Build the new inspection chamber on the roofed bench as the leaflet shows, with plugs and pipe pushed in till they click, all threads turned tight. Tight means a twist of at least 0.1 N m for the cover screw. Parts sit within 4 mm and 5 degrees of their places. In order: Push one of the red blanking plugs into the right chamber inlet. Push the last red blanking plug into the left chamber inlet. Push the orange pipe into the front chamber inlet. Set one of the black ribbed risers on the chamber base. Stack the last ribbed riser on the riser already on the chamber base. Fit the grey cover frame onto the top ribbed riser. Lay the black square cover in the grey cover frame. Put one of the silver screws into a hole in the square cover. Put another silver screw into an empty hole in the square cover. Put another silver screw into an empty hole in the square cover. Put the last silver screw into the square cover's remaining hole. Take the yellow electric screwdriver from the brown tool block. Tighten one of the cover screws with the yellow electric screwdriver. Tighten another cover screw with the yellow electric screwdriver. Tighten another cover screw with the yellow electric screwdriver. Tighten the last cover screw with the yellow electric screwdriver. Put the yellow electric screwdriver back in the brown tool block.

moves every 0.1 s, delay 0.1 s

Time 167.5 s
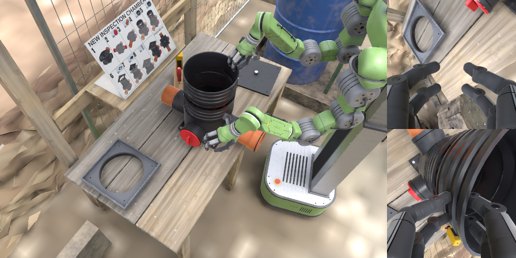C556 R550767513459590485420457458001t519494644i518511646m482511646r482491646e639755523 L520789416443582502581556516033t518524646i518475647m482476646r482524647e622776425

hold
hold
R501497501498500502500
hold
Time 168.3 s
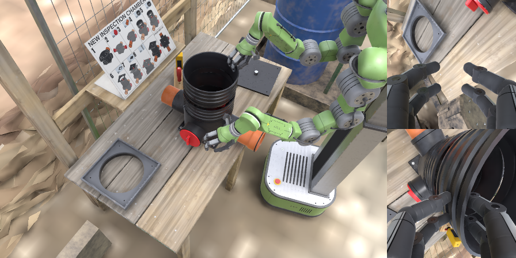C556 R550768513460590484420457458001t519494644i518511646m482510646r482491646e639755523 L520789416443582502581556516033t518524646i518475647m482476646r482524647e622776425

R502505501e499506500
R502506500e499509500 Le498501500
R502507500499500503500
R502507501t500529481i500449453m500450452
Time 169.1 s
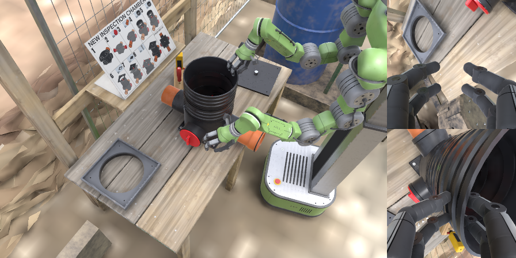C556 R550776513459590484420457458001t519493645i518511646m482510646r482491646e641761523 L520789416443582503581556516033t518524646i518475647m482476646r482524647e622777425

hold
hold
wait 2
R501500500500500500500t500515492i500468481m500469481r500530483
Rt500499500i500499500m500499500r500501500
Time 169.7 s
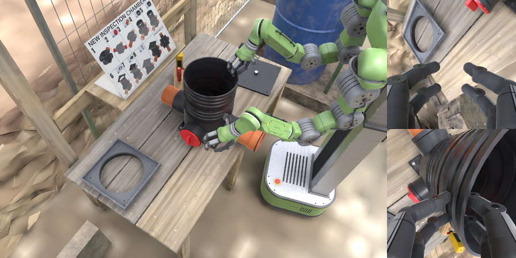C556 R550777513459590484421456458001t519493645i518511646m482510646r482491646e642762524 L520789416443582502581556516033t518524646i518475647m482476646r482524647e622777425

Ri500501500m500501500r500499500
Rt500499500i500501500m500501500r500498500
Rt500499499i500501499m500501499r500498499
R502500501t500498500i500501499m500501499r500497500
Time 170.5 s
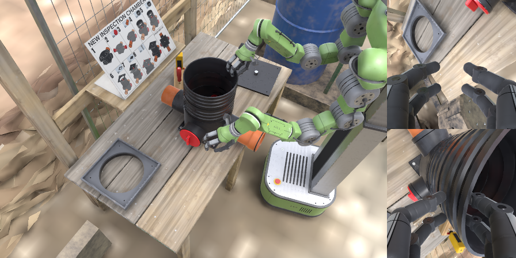C556 R550777513459590484420456458022t519482646i518520646m482520646r482482646e641762524 L520789416443582502581556516033t518524646i518475647m482476646r482524647e622777425

Ri500501500m500501500
hold
R502495500r500499500
R503488501
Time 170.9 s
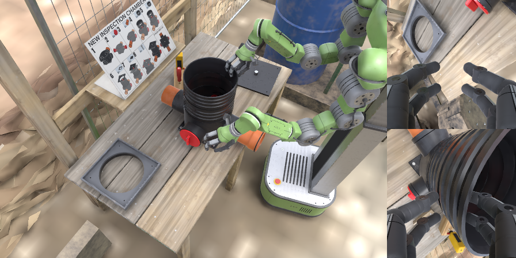C556 R551777513459590484420456458036t519475647i518526646m482526646r482475647e642762524 L520789416443582502581556516033t518524646i518475647m482476646r482524647e622777425

R505481501
R506476502
R506473502
R506472502
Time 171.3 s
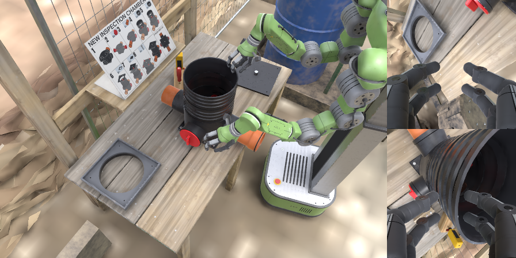C556 R552769514459590484421456458036t519475647i518526646m482526646r482474647e641758524 L520789416443582502581556516033t518524646i518475647m482476646r482524647e622777425

R505476501
R504482501
R503489501
R502494501
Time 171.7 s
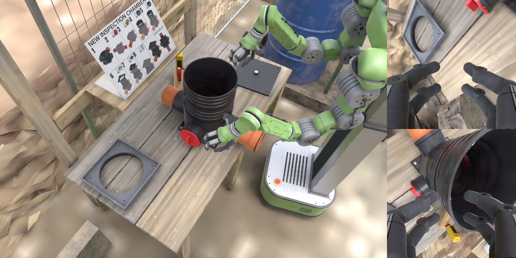C556 R554760514459590484421456458036t519475647i518526646m482526646r482474647e640752524 L520789416443582502581556516033t518524646i518475647m482476646r482524647e622777425

hold
hold
hold
R498496498498503500500t500494500i500505500m500505500r500494500 L498499504502497500500t500506500i500494500m500494500r500506500
R494491496496506500500t500491500i500508500m500508500r500492500 L494499509505494499500t500510500i500491500m500490500r500510500
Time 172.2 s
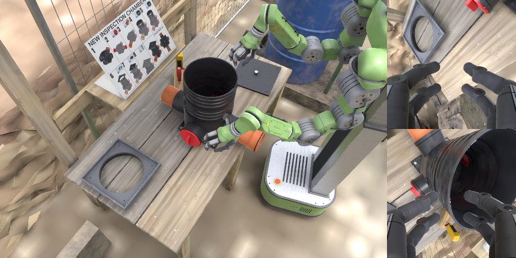C556 R554759514459590484420456458036t519475647i518526646m482526646r482474647e640751524 L520789416443582502581556516033t518524646i518475647m482476646r482524647e622777425

R490486494494510501500t500493500 L489499514507491498500
R487484492493512501500 L486499517509489497500i500495500
R484481490492514501500 L484500520511487497500
R483479489491516501500e485488496 L483500521512486497500
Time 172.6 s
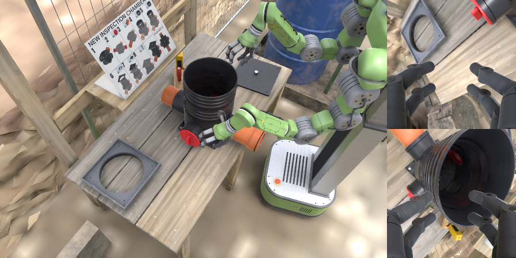C556 R549754511456588483416453472051t519467647i518533646m482533646r482467647e637747523 L516789421445583504580552531051t518534646i518467647m482467646r482533647e617775426

R483478489491517501500e484490495 L483500522512485497500
R483478489491516502500 L483499521511485497500
R483478489491516502500 L483499522511485497500
R484479489490515501500 L482499522511485497500
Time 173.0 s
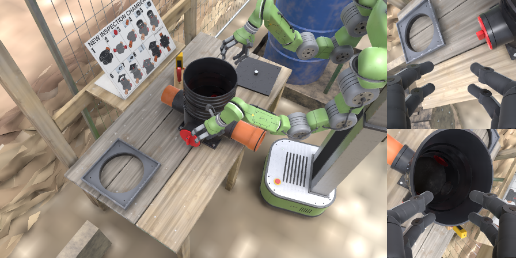C556 R541746507452586482413450498051t519466647i518534646m482534646r482466647e630742521 L508790430448585506573540555052t518534646i518467647m482466646r482534647e610770428

R486481490491514501500 L482499522511485497500
R488483492493512501500 L483499522511485497500
R491487494495509501500 L483499522511484497500
R494491496496506501500 L483499522511484497500
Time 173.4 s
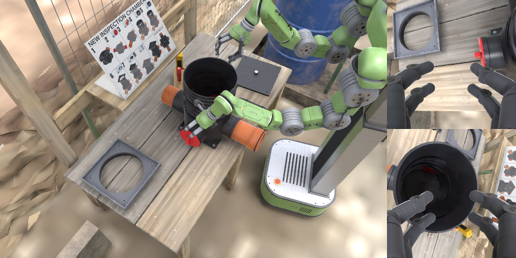C556 R534738502447583483416451522051t519466647i518534646m482534646r482466647e626736519 L500790439451587509560526575052t518534646i518467647m482466646r482534647e603765431

R498495498498503501500 L483499522511485497500
L483499522511485497500
R502499501 L485500520509486496500
L487499517508488497500
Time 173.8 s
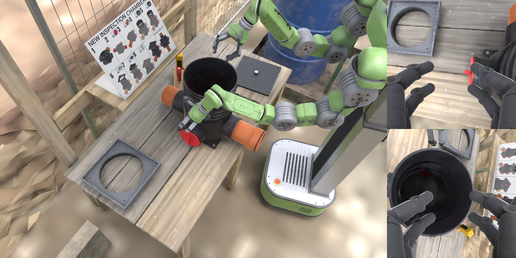C556 R532736501446582483417451528051t519466647i518534646m482534646r482466647e624735518 L493790449453588512542510590052t518534646i518467647m482466646r482534647e595760434

L490499513506491498500
L494498508504494499500
L498498504
hold
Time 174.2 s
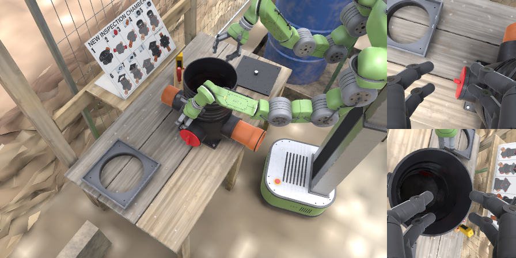C556 R532736501446582483417451528051t519466647i518534646m482534646r482466647e624735518 L488790454455589513529501596052t518534646i518467647m482466646r482534647e590755436

hold
hold
L501499501 B501503499
B502508498
B503515496
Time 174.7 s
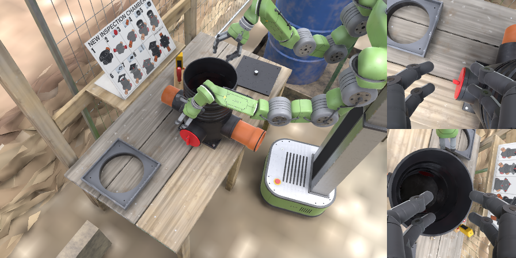C556 R532736501446582483417451528051t519466647i518534646m482534646r482466647e624735518 L487790455455588513529500596052t518534646i518467647m482466646r482534647e590755436

B504521495
B506527493
B507532492
B508537490
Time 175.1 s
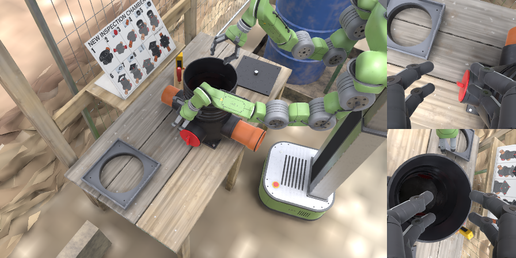C556 R529736497445582483418451529051t519466647i518534646m482534646r482466647e621735512 L483790451455588514531501595052t518534646i518467647m482466646r482534647e585755431

B510542489
B511547487
B512551487
B512555486
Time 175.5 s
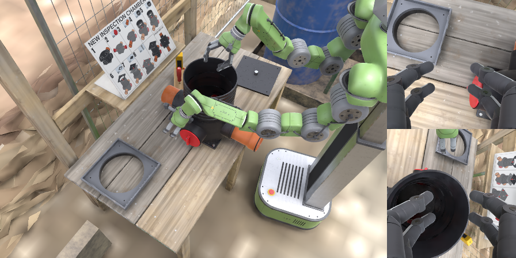C556 R521736486445582485419451532051t519466647i518534646m482534646r482466647e613735498 L474790442456588515534500594052t518534646i518467647m482466646r482534647e575755418

B513558485
B514561484
B515563483
B515565483
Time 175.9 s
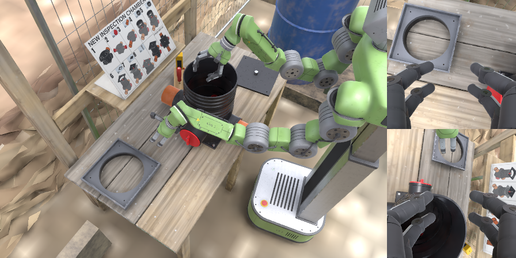C556 R509736471444582488420451535051t519466647i518534646m482534646r482466647e602735480 L461790429457588517538500593052t518534646i518467647m482466646r482534647e561755402

B516566482
B516567482
B516567482
B515567483
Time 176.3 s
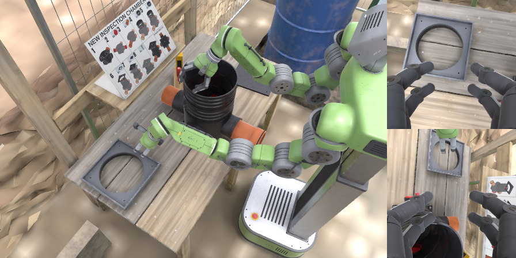C556 R495736456444582491422451539051t519466647i518534646m482534646r482466647e589735460 L444790416458588520542500591052t518534646i518467647m482466646r482534647e543755384

B515566483
B515564483
B515562483
B514559484
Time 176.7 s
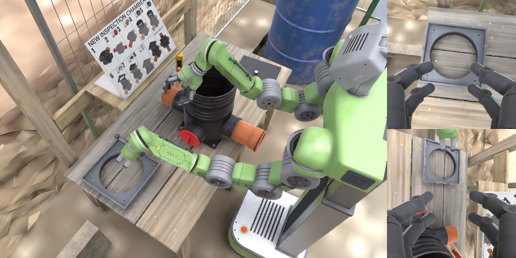C556 R480736441443582494424451543051t519466647i518534646m482534646r482466647e574735440 L427790404459588522547500588052t518534646i518467647m482466646r482534647e524755367

B513556485
B512553487
B511549488
B510544488
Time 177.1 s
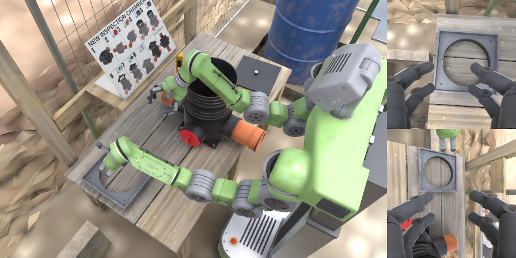C556 R466736429443582496426451547051t519466647i518534646m482534646r482466647e560735424 L412790394460588524551500586052t518534646i518467647m482466646r482534647e508755353

B509539489
B507534491
B506529493
B505523494
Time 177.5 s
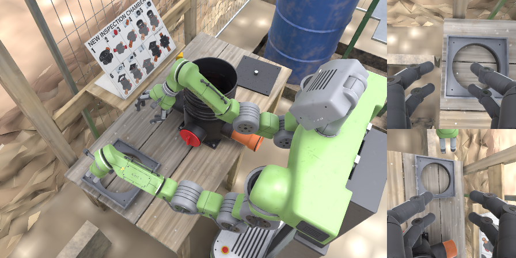C556 R457736420443582498428451549051t519466647i518534646m482534646r482466647e550735413 L401790387460588525553500585052t518534646i518467647m482466646r482534647e496755343

B504517495
B502510497
B501504499
hold
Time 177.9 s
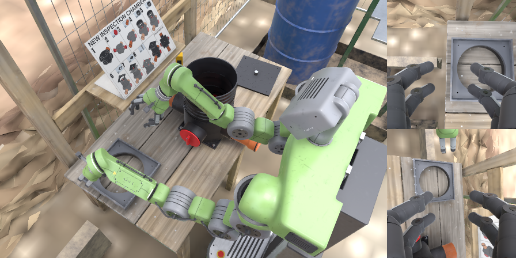C556 R452736416443582499428451550051t519466647i518534646m482534646r482466647e546735408 L396791384461588525555500584052t518534646i518467647m482466646r482534647e490755339

hold
hold
hold
hold
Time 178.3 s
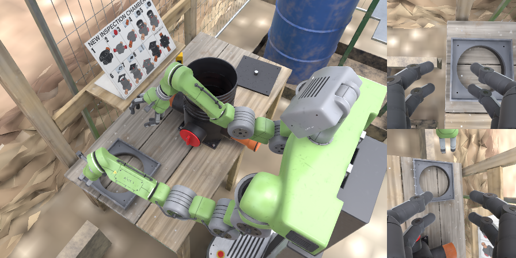C556 R453736417443582498428451550051t519466647i518534646m482534646r482466647e546735408 L397790385461588525555500584052t518534646i518467647m482466646r482534647e490755339

hold
hold
hold
hold
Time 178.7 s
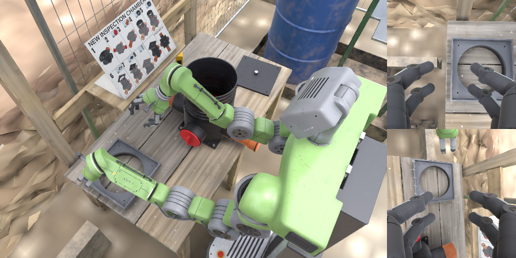C556 R452736417443582499428451550051t519466647i518534646m482534646r482466647e546735407 L396790384461588525555500584052t518534646i518467647m482466646r482534647e490755339

R502502500 L502501500
R501506500e499507501 L501506500e499506501
R501512500e498512501 L501512500e498512501
R501516500e498517501 L501516500e498517501
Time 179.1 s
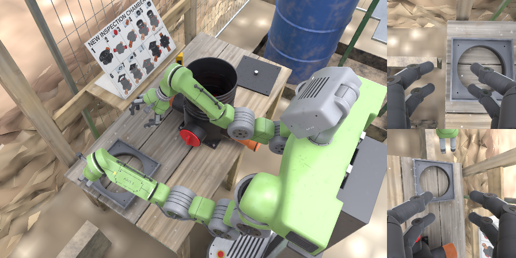C556 R452737417443582499428451550051t519466647i518534646m482534646r482466647e546736407 L397792385461588525555500584052t518534646i518467647m482466646r482534647e490756339

R502520500e499521501 L501520500e499520501
R502525500e500524500 L501524500e499523500
R502526500e500525501 L502526500e500524500
R502524500e499524501 L502524500e499523500
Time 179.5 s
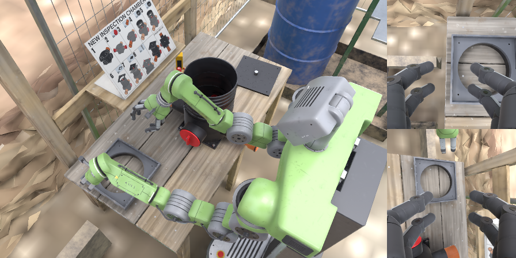C556 R452746417443582499428451550051t519466647i518534646m482534646r482466647e546745407 L396801384461588525555500584052t518534646i518467647m482466646r482534647e490765339

R501522500e499523501 L502522500e499522501
R501521500e499522501 L501520500e498521501
R502521500e499522501 L501521500e498521501
R502521500e499522501 L501521500e499521501
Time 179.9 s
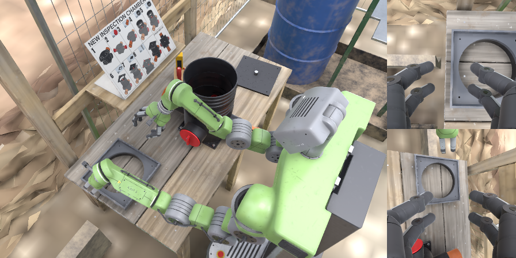C556 R452756417443582499428451550051t519466647i518534646m482534646r482466647e546755407 L397811384461588525555500584052t518534646i518467647m482466646r482534647e490774339

R502520500e499521501 L502520500e499521501
R501521500e499521501 L501520500e499521501
R501521500e499522501 L501521500e499521501
R501521501e499521501 L501520500e499521501
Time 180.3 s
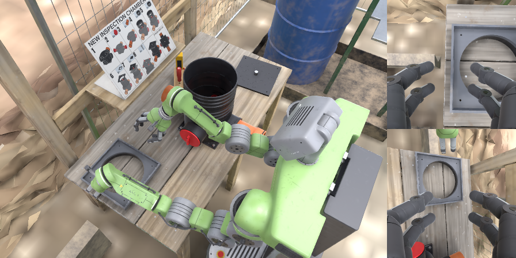C556 R452765417443582499428451550051t519466647i518534646m482534646r482466647e546764407 L396820384461588525555500584052t518534646i518467647m482466646r482534647e490784339

R502520501e499521501 L501520500e499521501
R502520500e499521501 L501520500e499521501
R502521500e499522500 L502520500e499521501
R501521500e499522501 L502520500e499521501
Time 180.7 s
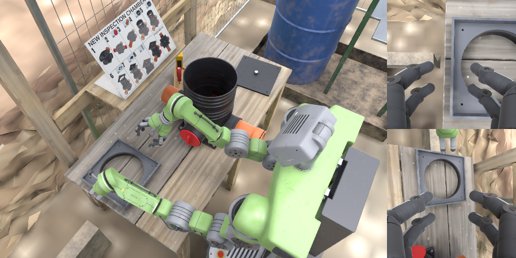C556 R452774417443582499428451550051t519466647i518534646m482534646r482466647e546773407 L396829384461588525555500584052t518534646i518467647m482466646r482534647e490793339

R501521500e499522501 L501521500e499521501
R501520500e499521501 L501520500e499520501
R502519500e499520501 L501519500e499520501
R502520500e499520501 L501519500e499520501
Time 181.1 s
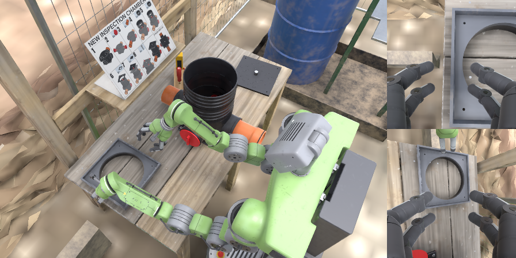C556 R452783417443582499428451550051t519466647i518534646m482534646r482466647e546782407 L396838384461588525555500584052t518534646i518467647m482466646r482534647e490801339

R501518500e499519501 L501518500e499519501
R501514500e498516501 L501514500e498517501
R501508500e497511501 L501508500e498513501
R502503500 L501503500
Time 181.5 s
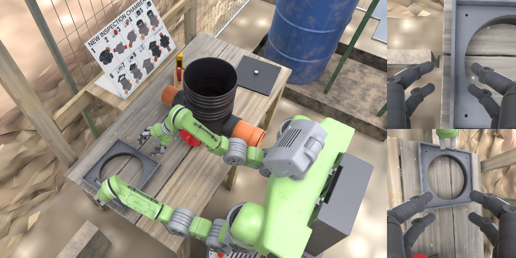C556 R452791417443582499428451550051t519466647i518534646m482534646r482466647e546790407 L396845384461588525555500584052t518534646i518467647m482466646r482534647e490810339

hold
R502500500
L502500500
hold
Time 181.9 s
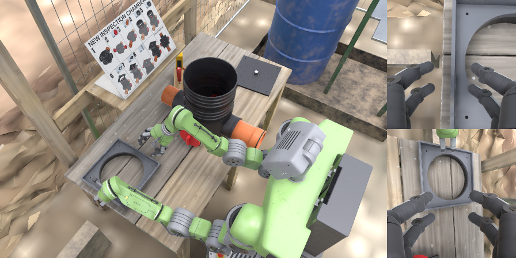C556 R452791417443582499428451550051t519466647i518534646m482534646r482466647e545791408 L396846384461588525555500584052t518534646i518467647m482466646r482534647e490811339

R501501501 L501499501
R499504502499503500500 L502498506
R498509504497507500500 L503496510
R496514507496511501500 L503497508
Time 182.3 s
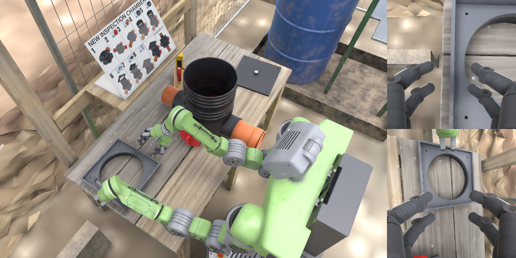C556 R452792417443582499429451551051t519466647i518534646m482534646r482466647e545791408 L397846385461588525555500584052t518534646i518467647m482466646r482534647e490811339

R495519509495514501500
R493521509494516501500
R493522509493517501500
R493522510493518501500 L501499500
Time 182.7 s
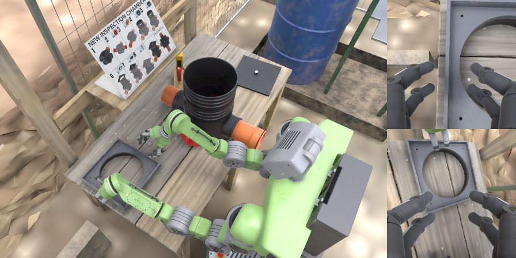C556 R449800420443582504441455567051t519466647i518534646m482534646r482466647e546795407 L397846387461588525555500584052t518534646i518467647m482466646r482534647e490810340

R493522511493518501500
R493522510493518501500
R493521510493518501500
R493520509493518501500
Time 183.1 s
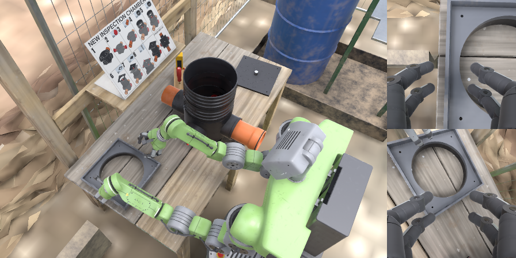C556 R446809425444582510461463584051t519466647i518534646m482534646r482466647e546799407 L397846387461588525555500584052t518534646i518467647m482466646r482534647e490810340

R493520509493517501500
R493521509493517501500
R493521510494518501500
R493520510494518501500
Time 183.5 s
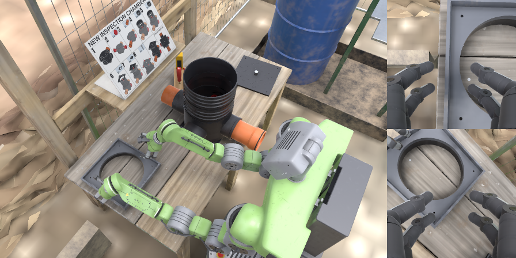C556 R442818429446583515484472595051t519466647i518534646m482534646r482466647e544800408 L397846387461588525555500584052t518534646i518467647m482466646r482534647e490810340

R493520510493518501500
R493521510493518501500
R493521510493517501500
R493521510493517501500
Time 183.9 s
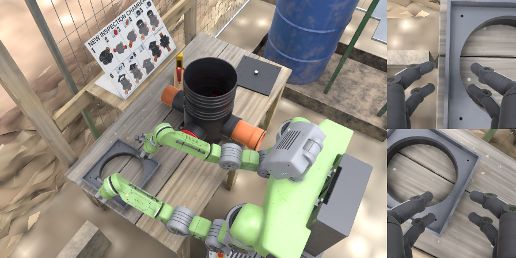C556 R439827433451584521510482598051t519466647i518534646m482534646r482466647e542801408 L397846387461588525555500584052t518534646i518467647m482466646r482534647e490811340

R493521510493518501500
R492521510493518501500
R492522510493517501500
R493520509494515501500
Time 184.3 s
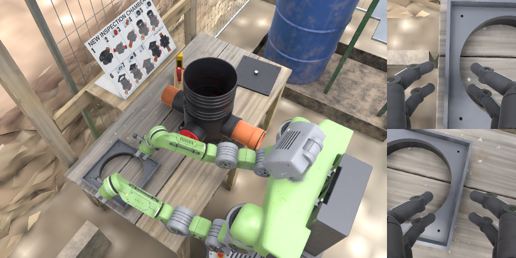C556 R436837438456587524535492594051t519466647i518534646m482534646r482466647e538800409 L397846387461588525555500584052t518534646i518467647m482466646r482534647e490811340

R495517508495513501500
R496512507497510500500
R498508505497507500500
R500504502
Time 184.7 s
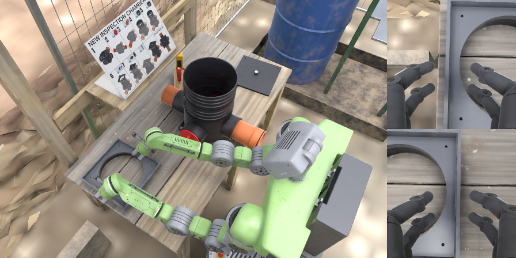C556 R433844441460588525552499585051t519466647i518534646m482534646r482466647e533798411 L397846387461588525555500584052t518534646i518467647m482466646r482534647e490811340

R501501501500501501500
hold
hold
R498505502 L498505502
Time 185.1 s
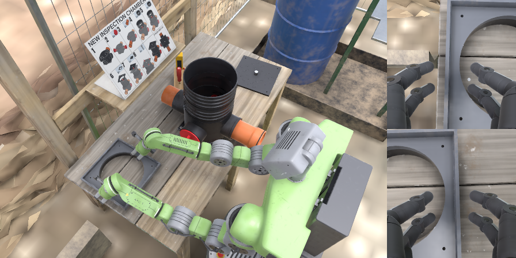C556 R432846442461588526555500584051t519466647i518534646m482534646r482466647e533798411 L397846387461588525555500584052t518534646i518467647m482466646r482534647e490811340

R496512504 L496512504
R494516505 L494516505
R494517505 L493517505
R494516505 L493517505
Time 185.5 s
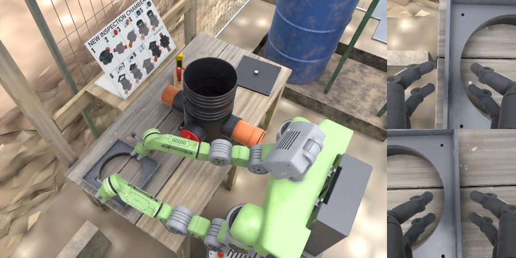C556 R430850443461588525555500584051t519466647i518534646m482534646r482466647e531798412 L395850389461589525555500584052t518534646i518467647m482466646r482534647e488811341

R494516505 L494516505
R495514504 L495513505
R497510503 L496511503
R499506502 L498505502
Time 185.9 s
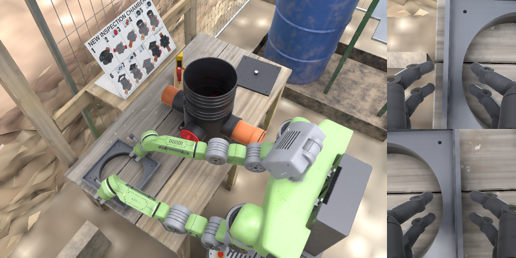C556 R427857445461588526555500584051t519466647i518534646m482534646r482466647e528797413 L392857391461589525555500584052t518534646i518467647m482466646r482534647e486810342

hold
hold
Rt500503500i500497500m500498500r500503500 Lt500498500i500503500m500503500r500497500
Rt500505500i500495500m500495500r500505500 Lt500495500i500505500m500505500r500495500
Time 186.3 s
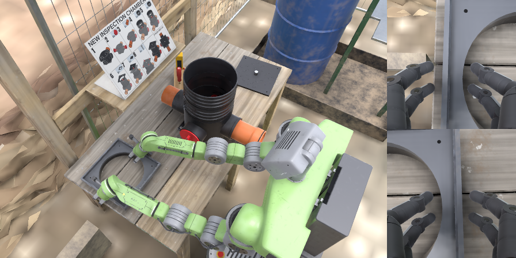C556 R427859446461588526555500584051t519466647i518534646m482534646r482466647e527797413 L391859391461588525555500584052t518534646i518467647m482466646r482534647e486810342

Rt500505500r500505500 Li500505500r500495500
Rt500505500i500495500m500496500r500505500 Lt500495500i500505500m500505500r500495500
Rt500505500i500495500m500496500r500506500 Lt500495500i500505500m500505500r500495500
Rt500505500i500495500m500496500r500506500 Li500505500m500505500r500495500
